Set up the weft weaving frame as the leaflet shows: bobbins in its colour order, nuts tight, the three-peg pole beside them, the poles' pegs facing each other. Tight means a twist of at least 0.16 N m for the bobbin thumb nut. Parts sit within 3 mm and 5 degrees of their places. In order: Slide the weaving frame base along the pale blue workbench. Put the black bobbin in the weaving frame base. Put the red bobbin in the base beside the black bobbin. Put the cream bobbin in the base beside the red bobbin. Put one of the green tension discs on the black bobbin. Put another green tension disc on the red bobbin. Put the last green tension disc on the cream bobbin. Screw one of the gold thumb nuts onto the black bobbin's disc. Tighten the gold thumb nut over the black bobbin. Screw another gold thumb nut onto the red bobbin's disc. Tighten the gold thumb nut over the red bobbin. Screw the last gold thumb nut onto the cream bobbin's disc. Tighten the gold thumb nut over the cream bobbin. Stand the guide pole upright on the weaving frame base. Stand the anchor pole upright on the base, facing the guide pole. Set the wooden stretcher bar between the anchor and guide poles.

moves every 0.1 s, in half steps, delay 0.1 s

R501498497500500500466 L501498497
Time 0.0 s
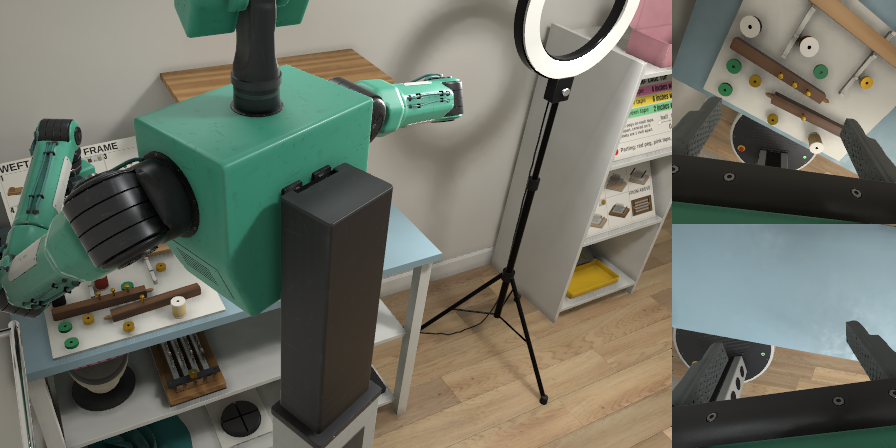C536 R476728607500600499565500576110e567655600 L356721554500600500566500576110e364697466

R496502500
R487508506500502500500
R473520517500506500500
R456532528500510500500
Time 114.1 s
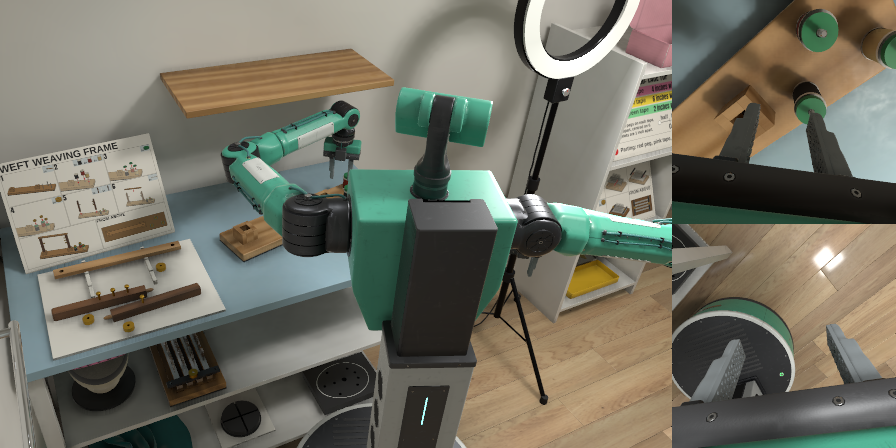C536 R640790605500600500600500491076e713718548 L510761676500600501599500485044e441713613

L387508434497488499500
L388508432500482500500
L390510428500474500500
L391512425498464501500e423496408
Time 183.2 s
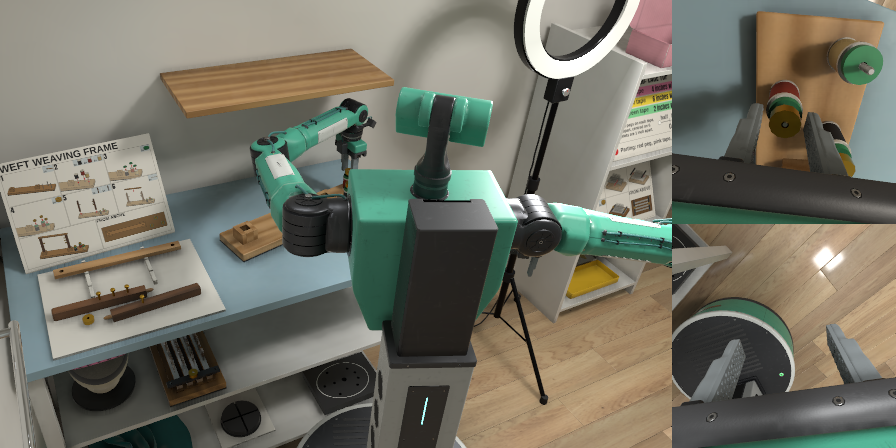C536 R641790605500600500600500491076e713718548 L520766696500600501564501423038e462713622

L499500498499388498500
L497498499500388500500
L498498496500390500500
L498498496499390498500e505506502
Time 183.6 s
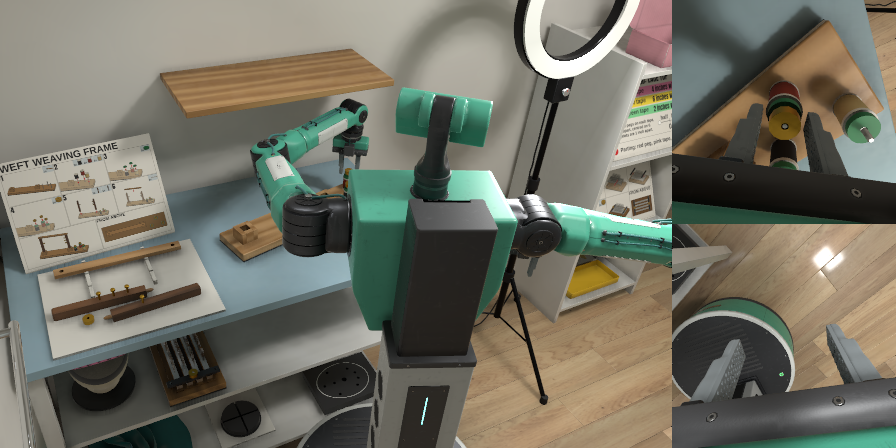C536 R641790605500600500600500491076e713718549 L520767696499600500600501494038e463714622

L499498498499402498500
L499498498500420500500
L498498496500450500500
L498498496500480500500
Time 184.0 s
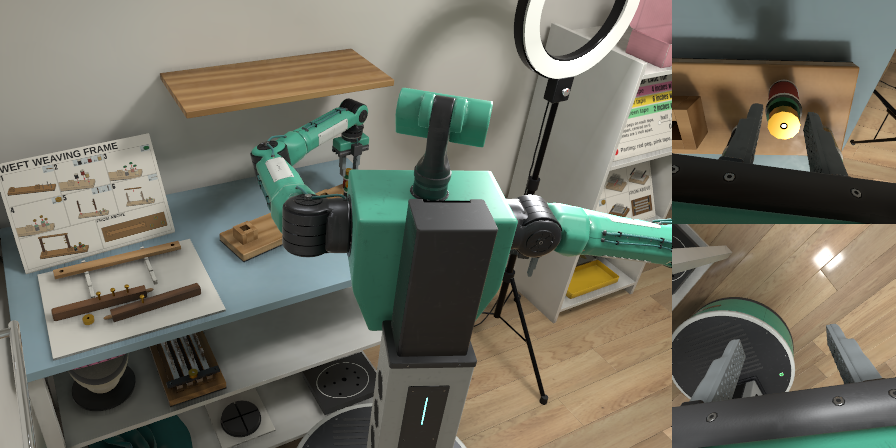C536 R641790605500600500600500491076e713718549 L520767696500600500583500556038e463716622

L499498498500496500500
L499498498500500500461
hold
hold
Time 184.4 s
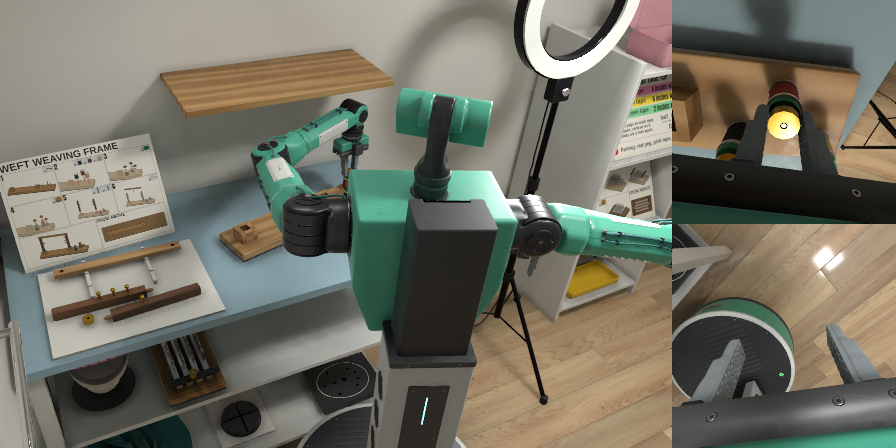C536 R641790605500600500600500491076e713718549 L520767696500600500580500559027e463716622

hold
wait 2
L499498498500530500500
L499498498500562500500
L499498498502586499500e501490502
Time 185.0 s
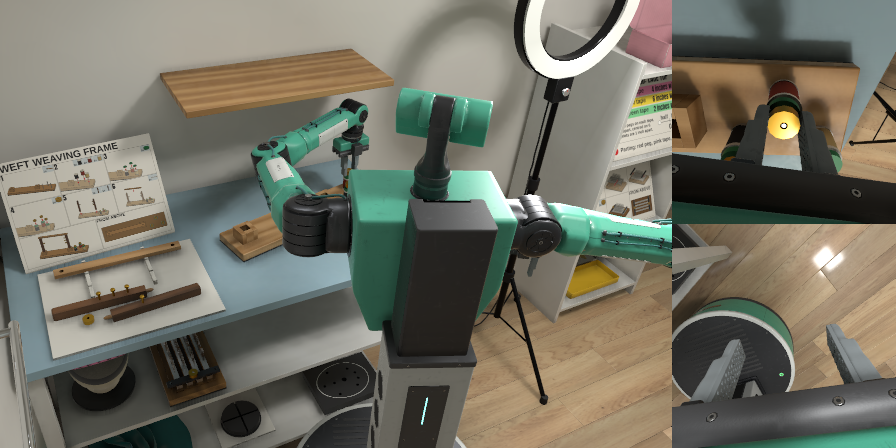C536 R641790605500600500600500491076e713718549 L520767696500600500588500547027e463716622

L497498499502600499500
L496498497500608500500
L496498497500612500500
L496498497500612500500e501488502
